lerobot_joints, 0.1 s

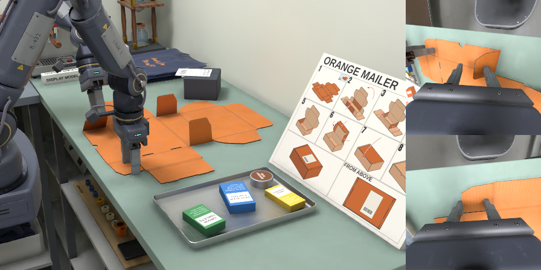R joints -14 32 -9 121 -24 32 27, 381 -157 14, 0 5 -100, -1 100 5, 51. L joints 3 27 13 121 0 32 9, 378 79 63, 0 -44 -90, -1 90 -44, 50. Torso joints 462. Base. Camera 4 -1289 625, 41 81 -41, 89 -45 0
{"right_j1.pos": -14.0, "right_j2.pos": 31.9, "right_j3.pos": -8.5, "right_j4.pos": 120.6, "right_j5.pos": -23.8, "right_j6.pos": 32.1, "right_j7.pos": 26.9, "right_grip.pos": 46, "left_j1.pos": 3.5, "left_j2.pos": 27.1, "left_j3.pos": 13.0, "left_j4.pos": 120.9, "left_j5.pos": -0.1, "left_j6.pos": 31.7, "left_j7.pos": 8.8, "left_grip.pos": 46, "t1.pos": 461.9, "forward.pos": 0.0, "left.pos": 0.0, "turn_left.pos": 0.0}

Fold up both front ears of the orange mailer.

{"right_j1.pos": -12.9, "right_j2.pos": 32.2, "right_j3.pos": -7.7, "right_j4.pos": 120.6, "right_j5.pos": -23.0, "right_j6.pos": 31.6, "right_j7.pos": 25.8, "right_grip.pos": 45, "left_j1.pos": 2.0, "left_j2.pos": 30.5, "left_j3.pos": 12.3, "left_j4.pos": 121.2, "left_j5.pos": -0.6, "left_j6.pos": 27.9, "left_j7.pos": 9.8, "left_grip.pos": 46, "t1.pos": 461.6, "forward.pos": 0.0, "left.pos": -0.2, "turn_left.pos": 0.0}
